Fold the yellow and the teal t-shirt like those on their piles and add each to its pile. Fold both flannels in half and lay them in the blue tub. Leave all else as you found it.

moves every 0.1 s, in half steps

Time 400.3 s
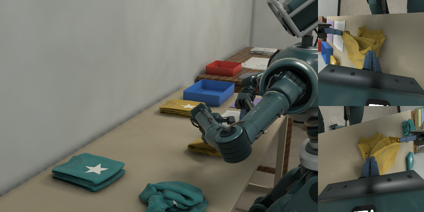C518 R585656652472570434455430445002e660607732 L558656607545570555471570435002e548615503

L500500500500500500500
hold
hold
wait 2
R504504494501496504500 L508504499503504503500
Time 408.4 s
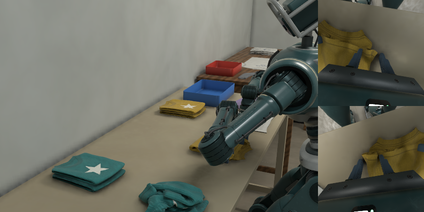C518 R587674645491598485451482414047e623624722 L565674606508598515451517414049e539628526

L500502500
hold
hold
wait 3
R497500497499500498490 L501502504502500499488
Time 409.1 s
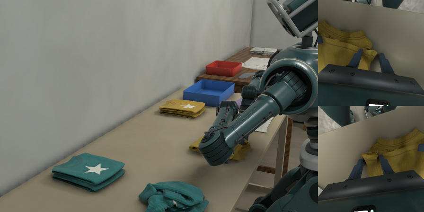C518 R587675645491598485451482415047e623624722 L565674606508598515451517414048e539628526

R496502493499500498482 L503504508501500497480
R495502491496500501500 L504502507503500497500
R496500493495500504490 L504502507505500496490
R496500493493502504491 L504502507507500496491
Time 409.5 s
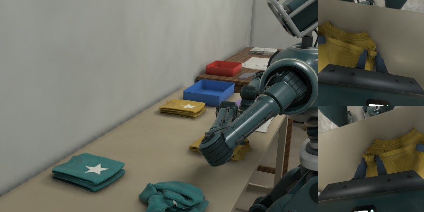C518 R586675643490598482451479415023e623625721 L566675608511598518452521415021e540629526

R495500491489502506490 L505502509509500495490
R495500491487500506492 L504502507513500494500
R497500491484500508491 L504502507516500490492
R497500491480500511500 L504502507520500489500
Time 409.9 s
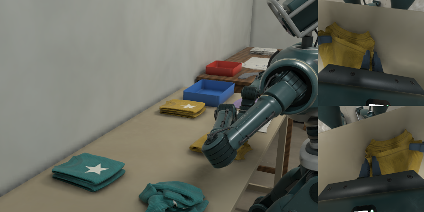C518 R585674641484595472452468418008e628625723 L567674609516595528453533418008e541628522

R496500493479500512500 L504502507521500487500
R496500493477500514500 L504502507523502486500
R496500495477500514500 L504502505523500486500
R499500498486500509500 L503502503514500491500
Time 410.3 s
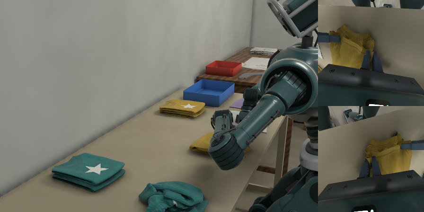C518 R585674641476587458456451424008e638624726 L567674610524587543457549424007e545625513

L503502503505500496500
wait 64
L500500500500500500500
hold
hold
hold
L500500500500500500504
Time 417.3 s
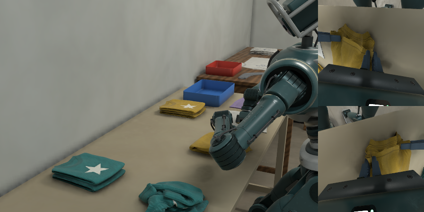C518 R585674640475587457457450425008e640623726 L567674610524587543457550425007e546625512

hold
L500500500500500500495
L500502500500500500494
hold
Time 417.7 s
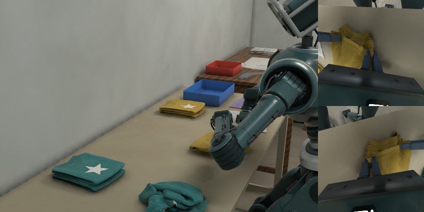C518 R585674640475587457457450425008e640623726 L567674611524587543457550425007e546625512

hold
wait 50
R497490499495506498500 L501492502502496493500
R497480499488512496500 L501482502502490489500
R498472501486516496500 L501474502504486486500
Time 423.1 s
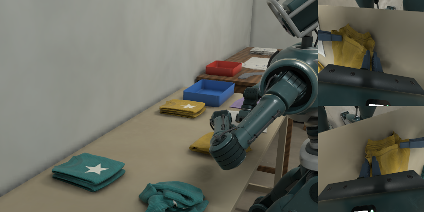C518 R584672640475585455453448429007e641623727 L567672611527585545462552424007e546624511

R498470501486518496500 L498472501504484486500
R498472501487518494500 L496472501501482485500
R496472501487518492500 L494472502499480484500
R493472504486520490495 L495472504497480484500
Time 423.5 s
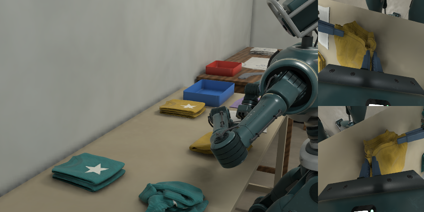C518 R584666641472582450442444441007e644621728 L567666611530582550478556420007e546621509

R492470507486522490500 L493470504496480482500
R491470505485522488500 L491470505498478482500
R491470505485522488500 L487470505498478482500
R488470508485524488500 L487470506495478480500
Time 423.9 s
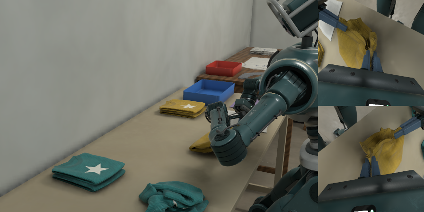C518 R582660642470579446429444458005e646618729 L565660612532579553498556417006e546619508

R486468509485524488500 L487470506495476480500
R486468509485524486500 L486468509495476480500
R486468509484524484500 L484468510495476480500
R482468510484524484500 L482466510495476479500
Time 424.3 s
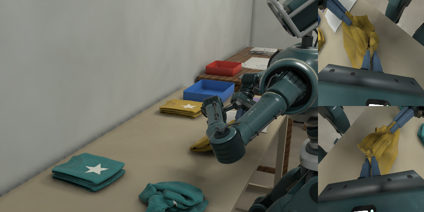C518 R579653644468576443417448478005e647616730 L562653614534576556521552417006e545618508

R481468513484524484500 L480466511492476477500
R479468513486524484500 L479468512493476479500
R475466515485524482500 L477468514493476479500
R475468515483524482500 L473468514495476479500
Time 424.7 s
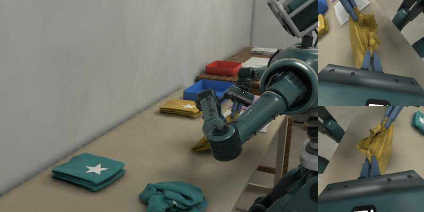C518 R574645647466573441409457499005e646613731 L557646616535573559543543421006e543617510

R472468516484524484500 L472468516494476477500
R470468519486524484500 L470468517492476477500
R469470519487524481500 L468468517491478480500
R465468521487524481500 L462468519489478480500
